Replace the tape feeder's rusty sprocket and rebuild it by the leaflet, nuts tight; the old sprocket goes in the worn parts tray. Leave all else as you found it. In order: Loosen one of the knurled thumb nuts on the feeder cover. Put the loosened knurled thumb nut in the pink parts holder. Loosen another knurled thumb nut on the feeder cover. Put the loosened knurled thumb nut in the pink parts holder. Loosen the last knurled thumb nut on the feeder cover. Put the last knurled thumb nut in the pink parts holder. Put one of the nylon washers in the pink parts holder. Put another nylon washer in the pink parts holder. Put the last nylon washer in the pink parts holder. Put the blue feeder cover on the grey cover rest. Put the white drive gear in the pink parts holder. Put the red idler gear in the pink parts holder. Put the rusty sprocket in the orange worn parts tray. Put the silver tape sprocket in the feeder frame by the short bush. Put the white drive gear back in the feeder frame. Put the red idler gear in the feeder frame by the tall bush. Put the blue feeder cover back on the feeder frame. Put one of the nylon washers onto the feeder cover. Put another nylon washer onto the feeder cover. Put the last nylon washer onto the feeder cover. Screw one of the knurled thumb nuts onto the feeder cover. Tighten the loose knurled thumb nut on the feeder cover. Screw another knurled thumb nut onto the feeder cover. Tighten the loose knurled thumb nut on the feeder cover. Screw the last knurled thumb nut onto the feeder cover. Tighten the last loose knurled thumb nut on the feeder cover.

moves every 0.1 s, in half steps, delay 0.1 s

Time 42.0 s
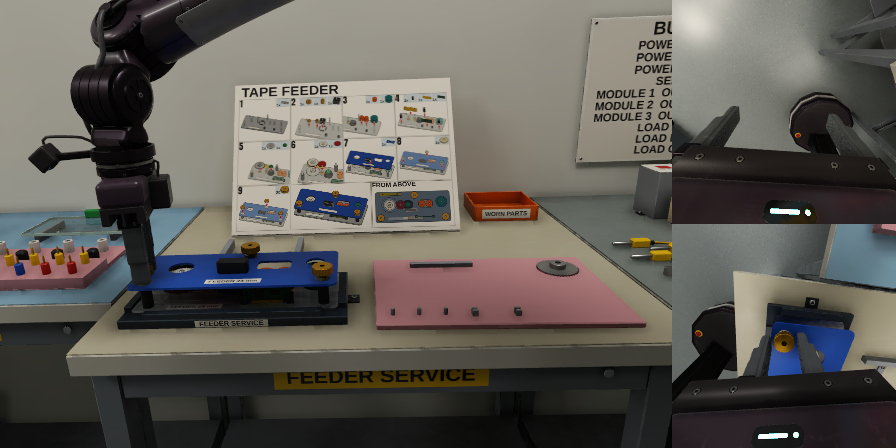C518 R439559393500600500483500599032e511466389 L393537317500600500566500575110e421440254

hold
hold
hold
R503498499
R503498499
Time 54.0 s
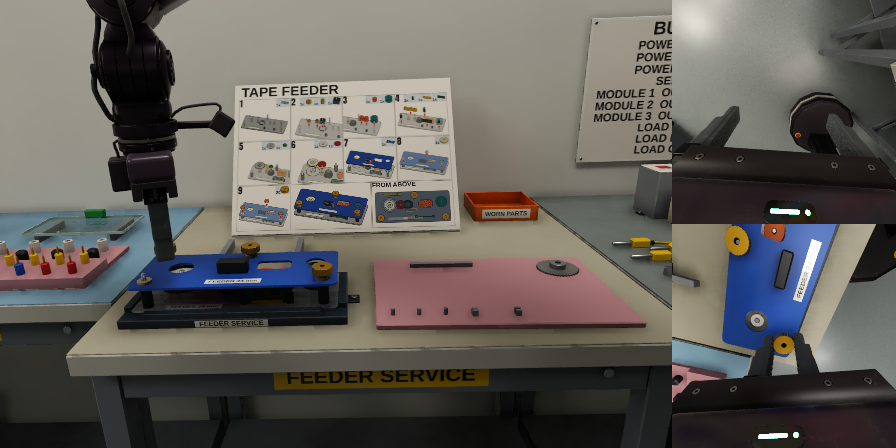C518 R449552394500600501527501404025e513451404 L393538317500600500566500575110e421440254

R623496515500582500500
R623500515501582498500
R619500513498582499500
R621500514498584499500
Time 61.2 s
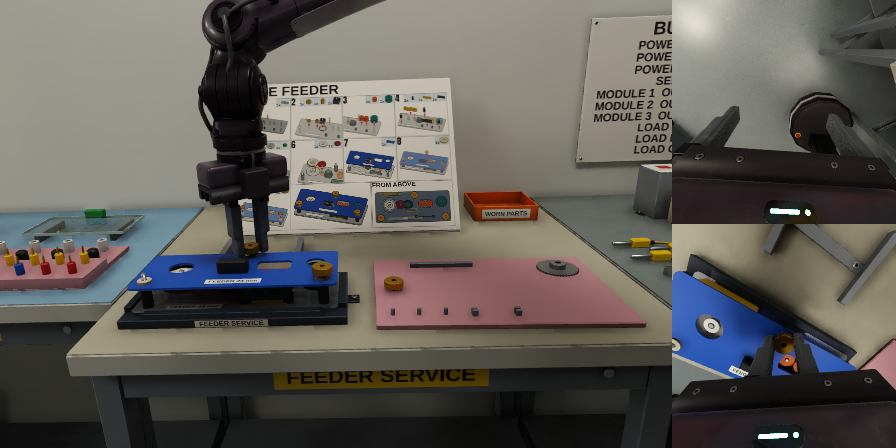C518 R469560412500600500576500565024e539464416 L393537317500600500566500575110e421440254

R503498499500390500500
R503498499500390500500
R503498499500390500500
R503498499500390500500
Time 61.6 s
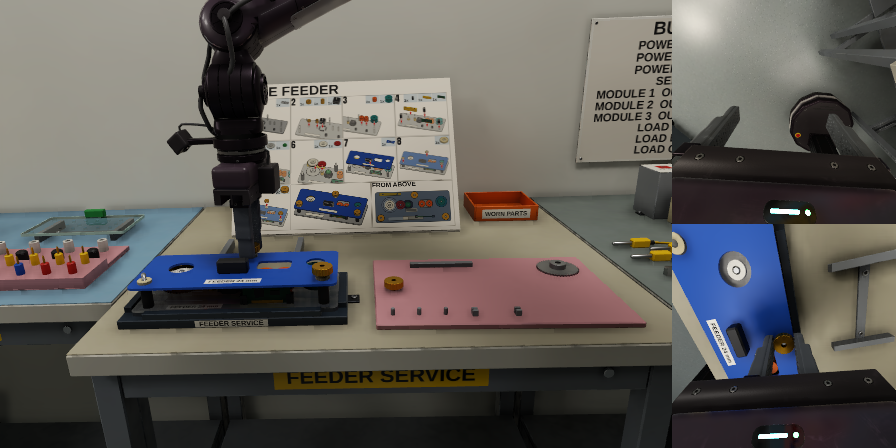C518 R469560412500600500503500600024e537459418 L393537317500600500566500575110e421440254

R503498499500390500500e477470502
R504498498500390500500
R504498498500390500500
R504498498500390500500
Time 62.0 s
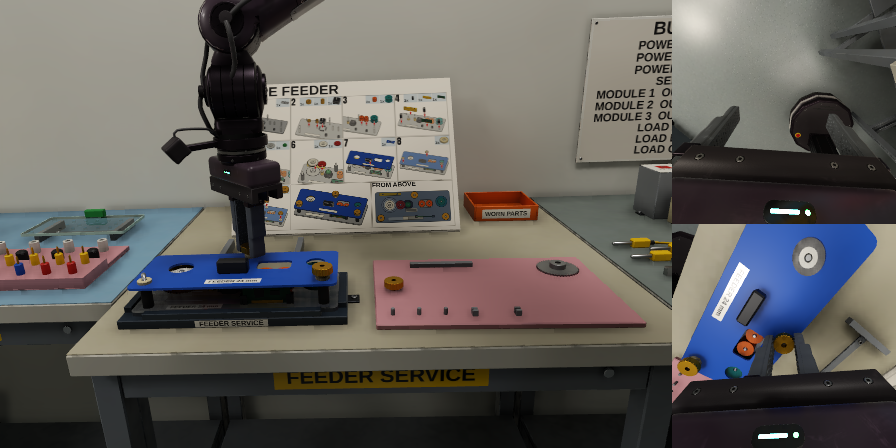C518 R469560412500600500428500569024e533453420 L393537317500600500566500575110e421440254

R504498498500390500500
R504498498500390500500e474470493
R504498498500390500500
R504498498502390501500
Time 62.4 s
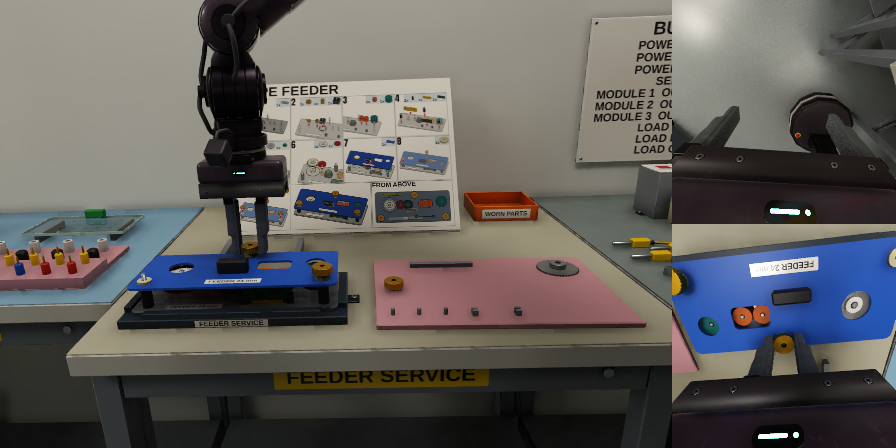C518 R469560412500600500400500493024e530447420 L393537317500600500566500575110e421440254

R504498498502392501500
R506498499500392500500
R506498499500390500500e485490493
R506498499501390498500e496502495
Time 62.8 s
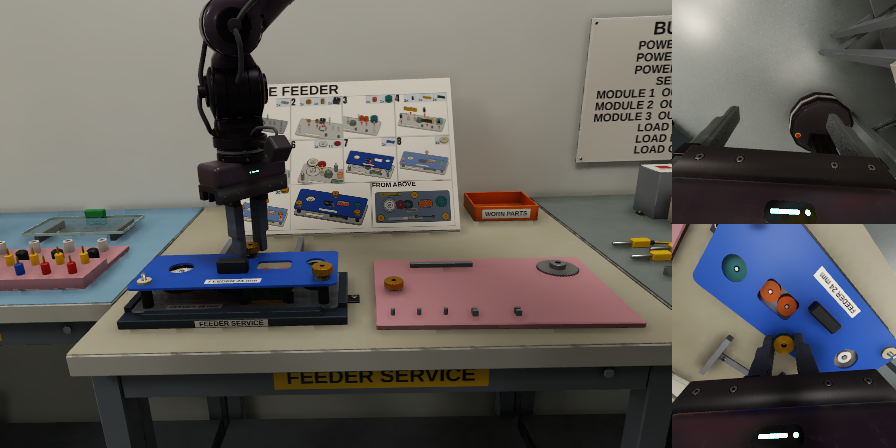C518 R469560412499600500438500422024e526440419 L393538317500600500566500575110e421440254

R506498499501390498500e496506495
R506498499500390500500e492502495
R506498499500390500500e492502495
R504498500500390500500e498506496
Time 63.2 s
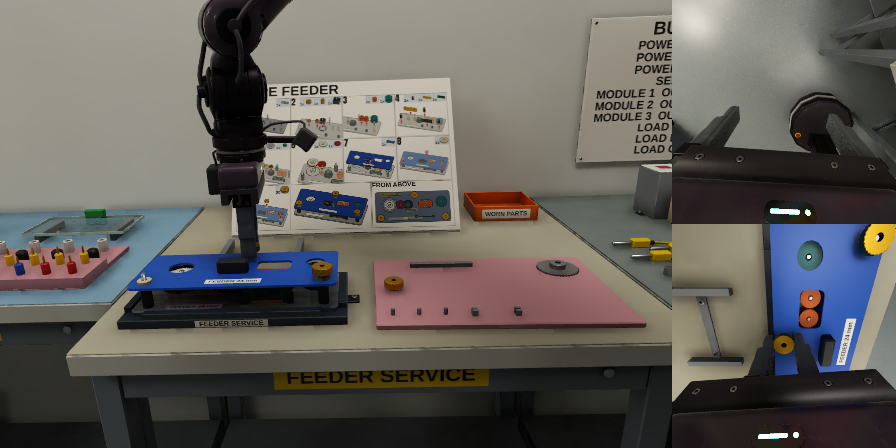C518 R469560412500600500516500401024e525440419 L393537317500600500566500575110e421440254

R504498500500392500500e499506497
R504498500500406500500e498502496
R504498500500446500500
hold
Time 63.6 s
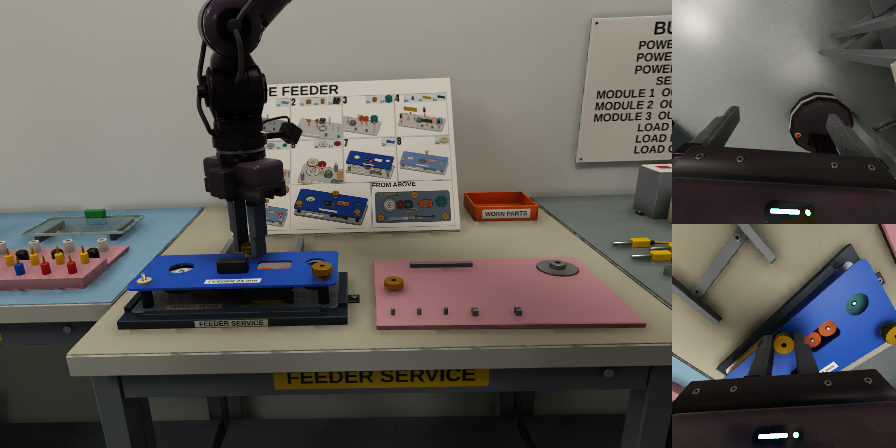C518 R469560412500600500582500442024e525440419 L393538317500600500566500575110e421440254

R504498500500498500500
hold
R504498500500500500510
R504498500500500500508
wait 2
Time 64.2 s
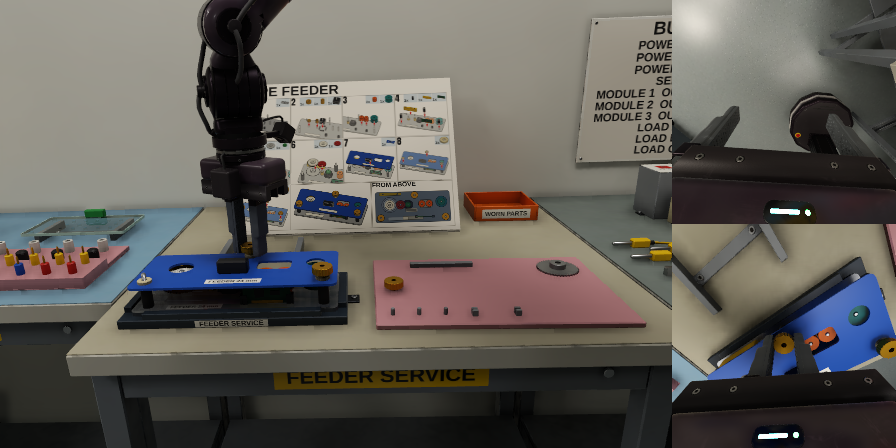C518 R469560412500600500586500449024e525440418 L393537317500600500566500575110e421440254

hold
hold
R503498499502514501500
R503498499502554501500
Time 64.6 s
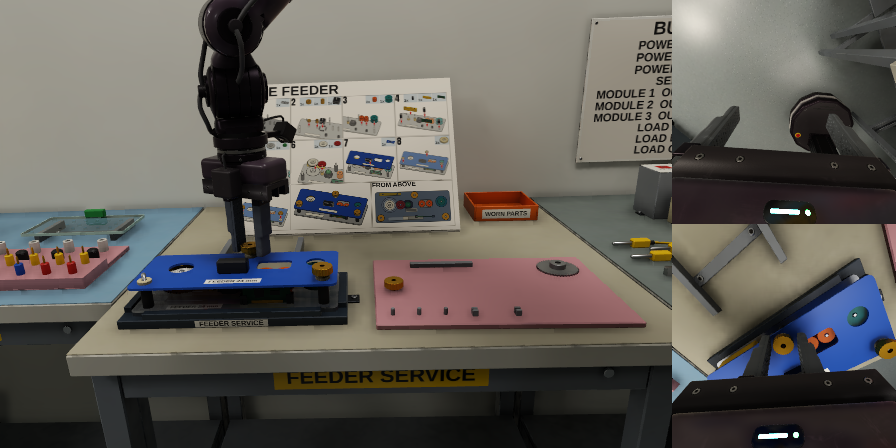C518 R469560412500600500585500447032e525440418 L393537317500600500566500575110e421440254

R503498499500590500500
R503498499499604502500
R504500500499606502500
R504500500500606500500
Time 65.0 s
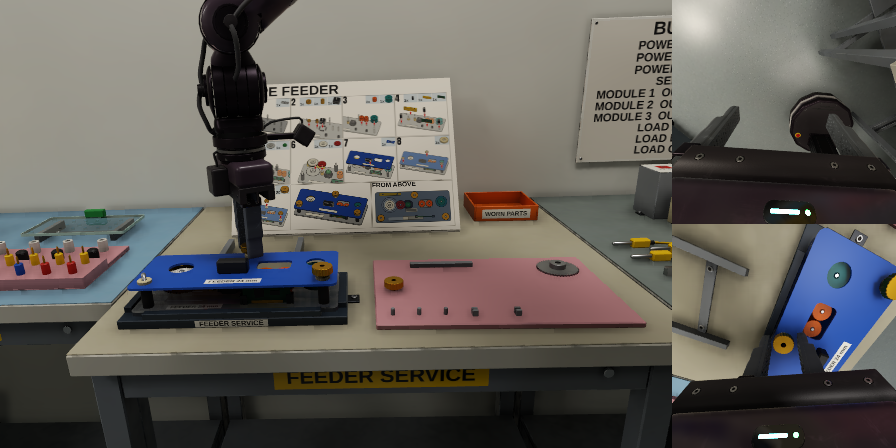C518 R469560412500600500535500406032e529444420 L393537317500600500566500575110e421440254

R503498499500606500500
R501498498500606500500
R503500499500606500500
R504500500500606500500
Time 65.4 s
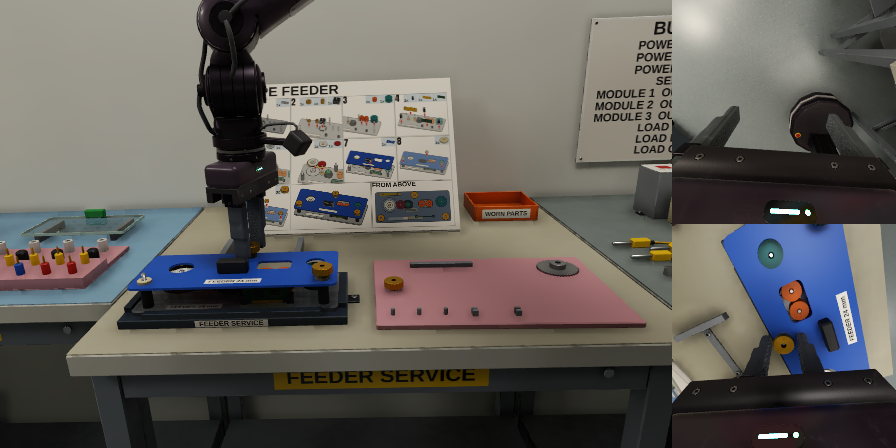C518 R469560412500600500465500406032e532451420 L393537317500600500566500575110e421440254

R504498500500606500500
R502498501500606500500
R503500499500606500500
R503500499500606500500
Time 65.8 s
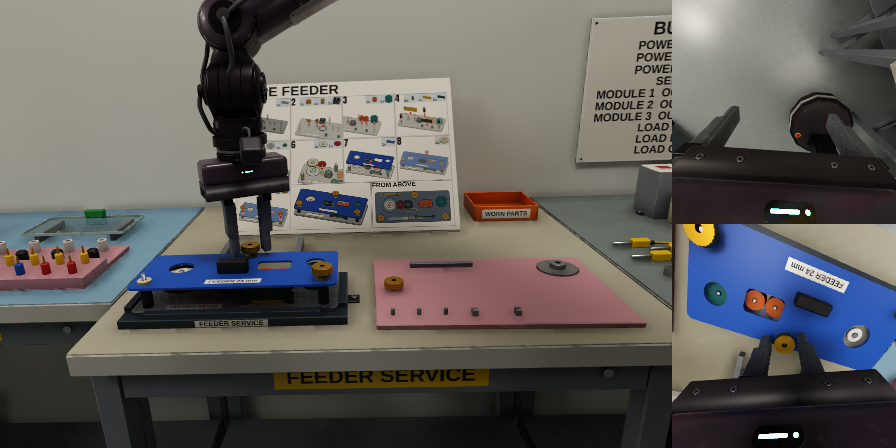C518 R469560412500600500405500470032e536457419 L393537317500600500566500575110e421440254

R503498499502606501500
R503498499502606501500e503518492
R504498500500606500500
R504498500500606500500
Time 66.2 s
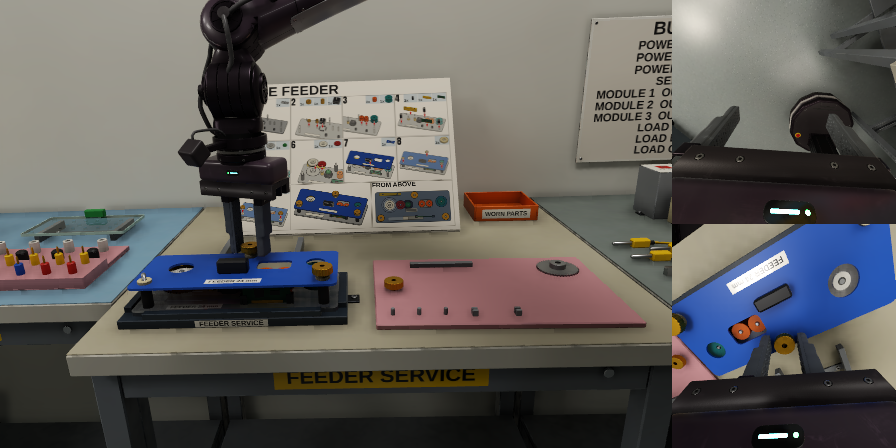C518 R469560412500600500412500548032e538462417 L393538317500600500566500575110e421440254

R503500499499606502500
R503500499499606502500
R503498499500606500500
R504498498500606500500
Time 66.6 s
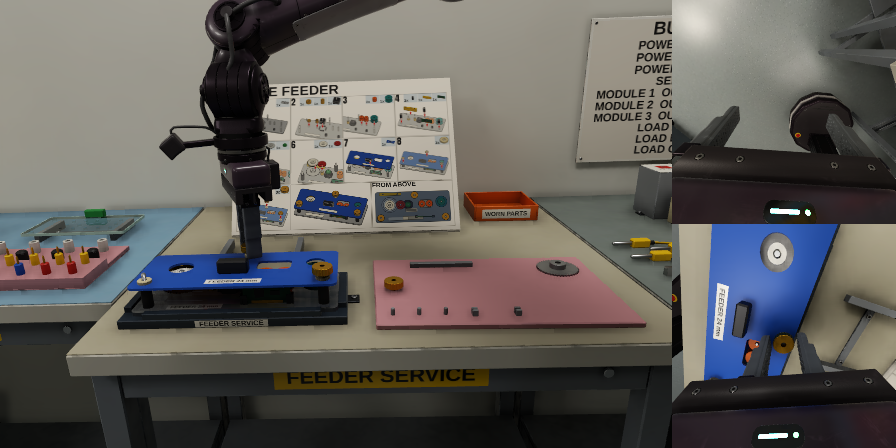C518 R469560412500600500474500597032e540467415 L393537317500600500566500575110e421440254

R503498499500606500500
R503500499500606500500
R503500499500606500500e497514486
R503498499499606502500
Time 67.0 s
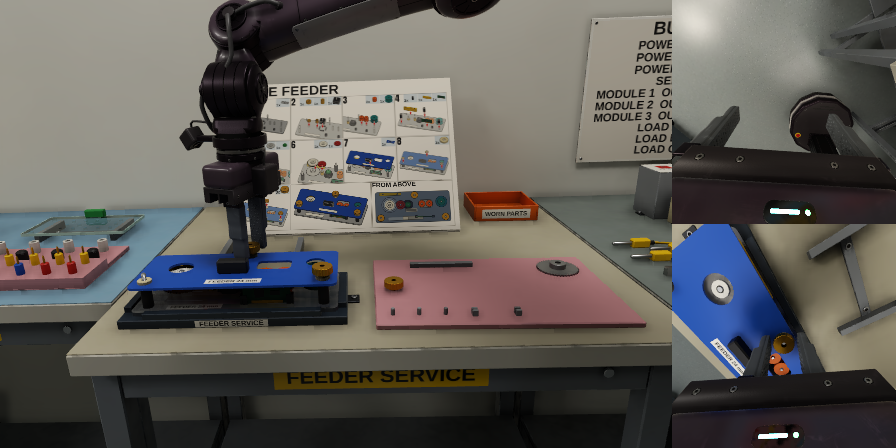C518 R469560412500600500552500585032e542472412 L393537317500600500566500575110e421440254

R503498499499592502500
R504498500500552500500
R503498499
hold
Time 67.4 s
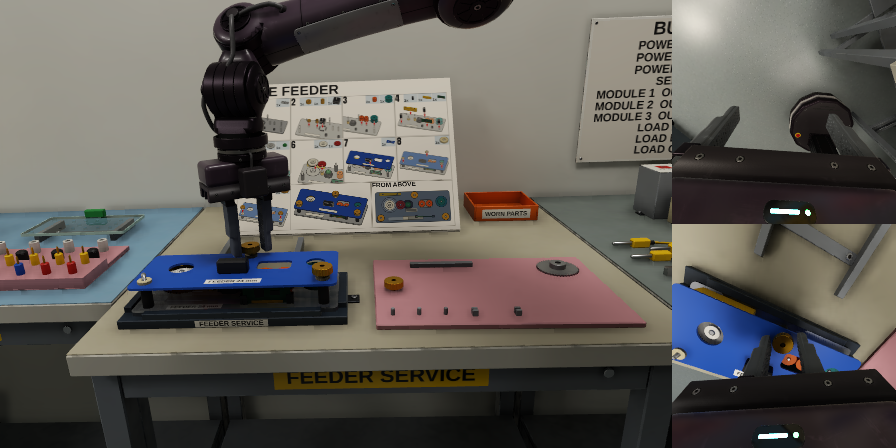C518 R470560412500600500588500547032e543475410 L393537317500600500566500575110e421440254

hold
R503498499500500500468
hold
hold
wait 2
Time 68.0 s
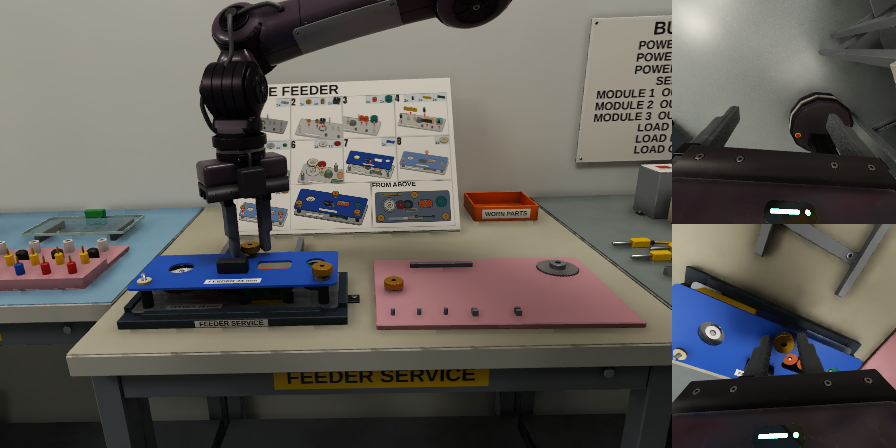C518 R469560412500600500588500547031e542475410 L393537317500600500566500575110e421440254

hold
R504498500500486500500
R504498500500446500500
R504498500500408500500
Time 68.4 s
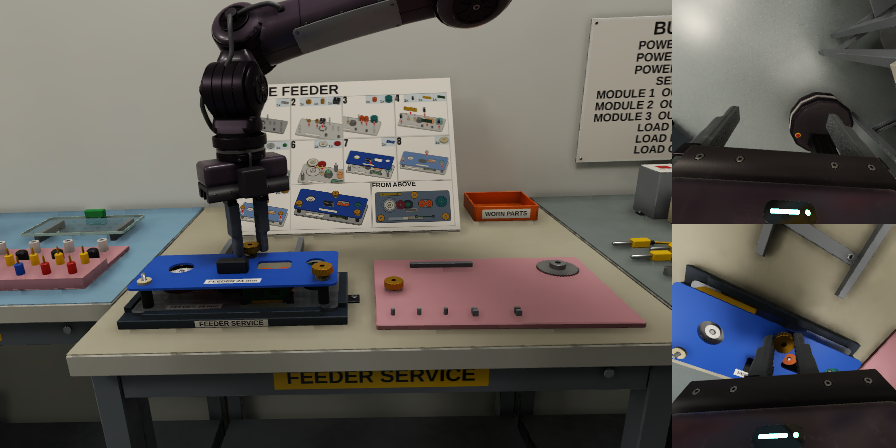C518 R469560412500600500586500550024e542475410 L393537317500600500566500575110e421440254

R503498499500394500500
R503498499500392500500
R503498499500392500500
R503498499500392500500e484472514
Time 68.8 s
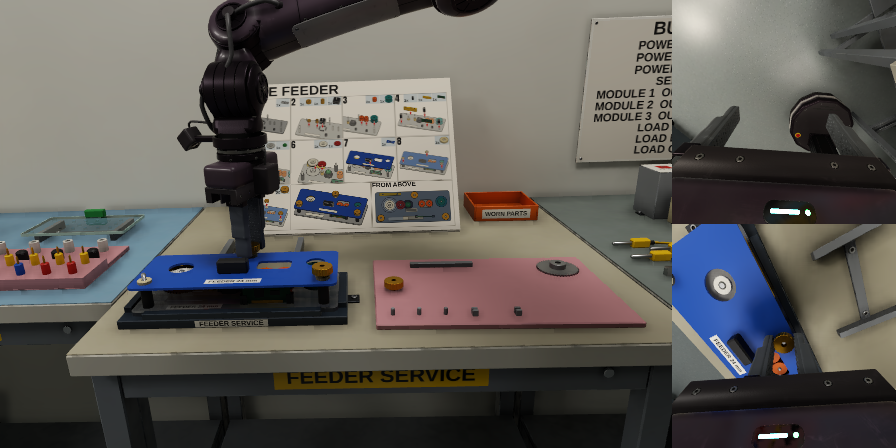C518 R469560412500600500529500596024e541471413 L393537317500600500566500575110e421440254

R503498499500392500500
R503498499500392500500
R503498499500392500500
R503498499500392500500
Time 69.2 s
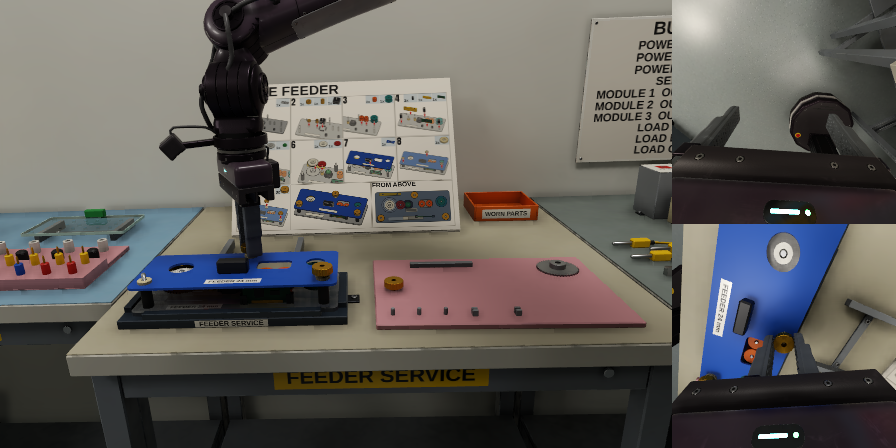C518 R469560412500600500450500586024e540466416 L393537317500600500566500575110e421440254

R503498499500392500500
R504498498500392500500
R504498498500392500500
R504498498500392500500
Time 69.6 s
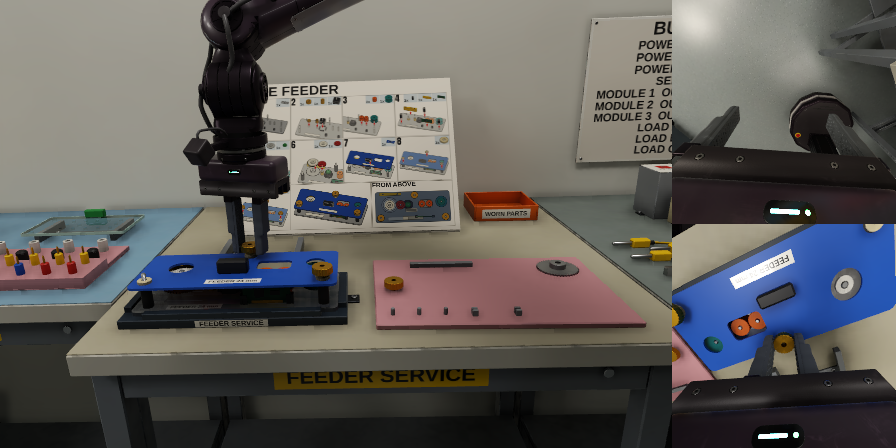C518 R469560412500600500402500522024e538461418 L393537317500600500566500575110e421440254

R504498498500392500500
R504498498500390500500e477470502
R504498498500392500500
R504498498500392500500
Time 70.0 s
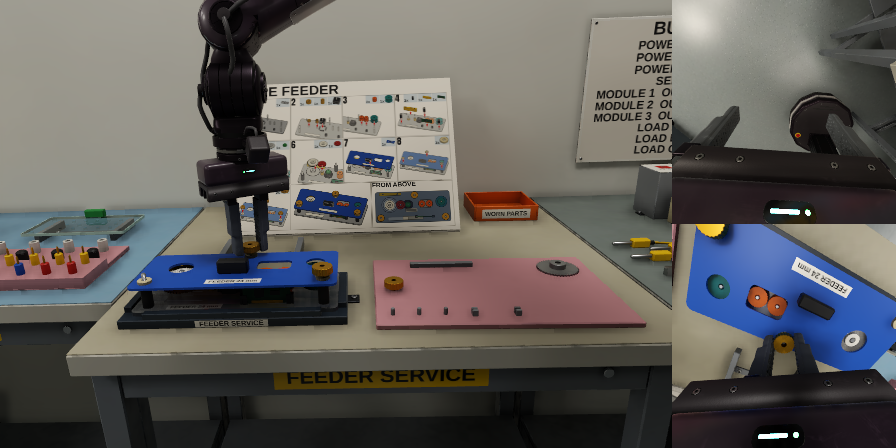C518 R469560412500600500418500443024e535455419 L393537317500600500566500575110e421440254

R506498499500392500500
R506498499502392501500
R506498499502392501500
R506498499500392500500
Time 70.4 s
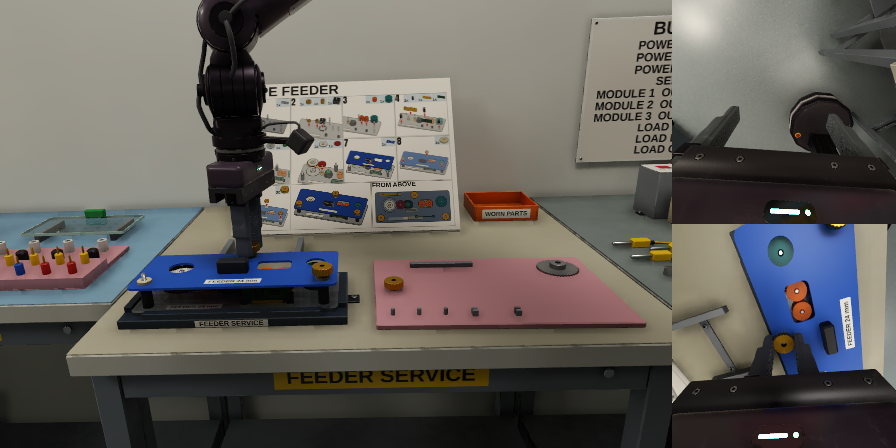C518 R469560412500600500485500401024e532449420 L393538317500600500566500575110e421440254

R504498500501392498500
R504498500501392498500
R504498500502392501500
R504498500500404500500e474472489
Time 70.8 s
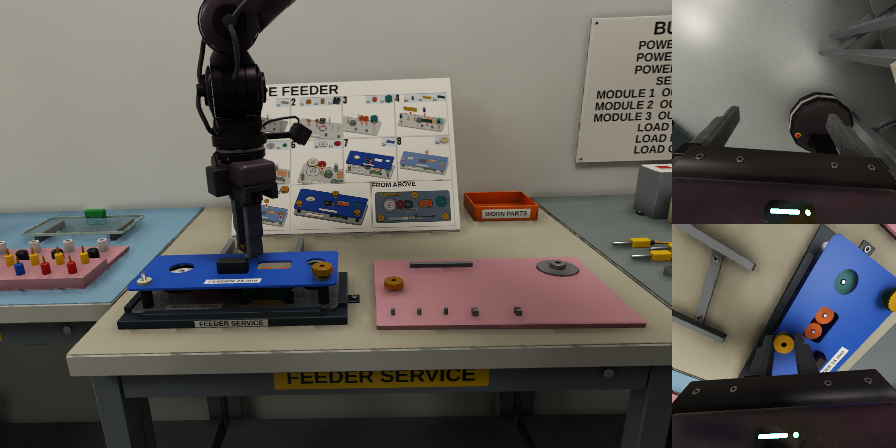C518 R469560412500600500562500422024e528443419 L393537317500600500566500575110e421440254

R504498500500446500500
hold
hold
R504498500500500500510
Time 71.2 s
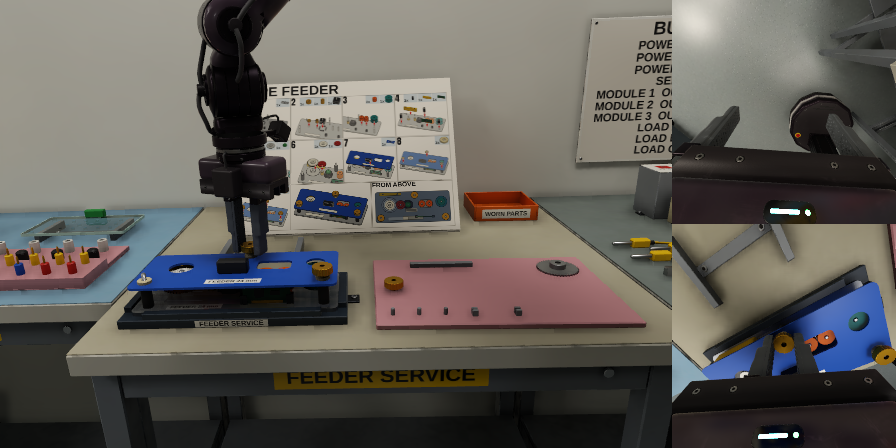C518 R469560412500600500590500457024e525439418 L393537317500600500566500575110e421440254

R504498500500500500508
hold
hold
R504498500500502500500
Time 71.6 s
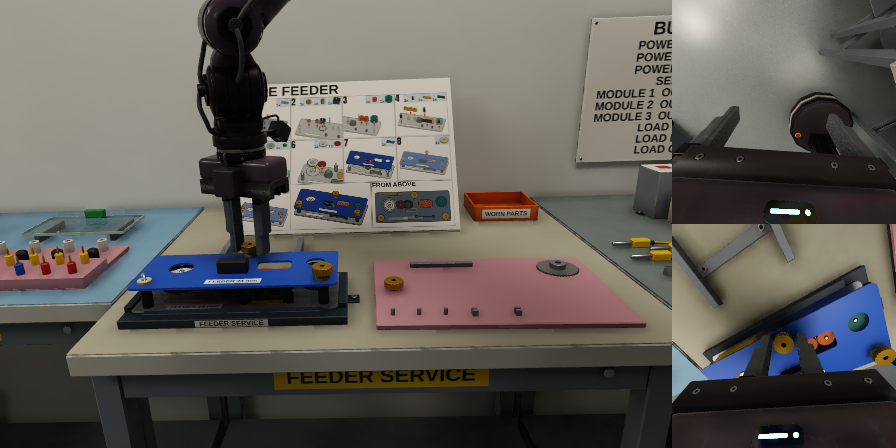C518 R469560412500600500590500457034e525439418 L393537317500600500566500575110e421440254

R502498501500532500500
R500500500500576500500
R503500499500602500500
R504498500500608500500
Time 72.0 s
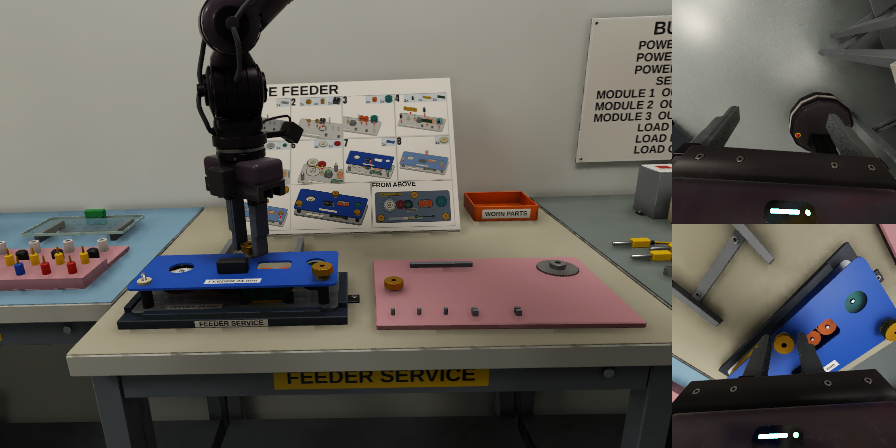C518 R469560412500600500568500426032e527442419 L393537317500600500566500575110e421440254

R504498500500608500500
R503500499500608500500
R503500499500608500500
R503498499500608500500
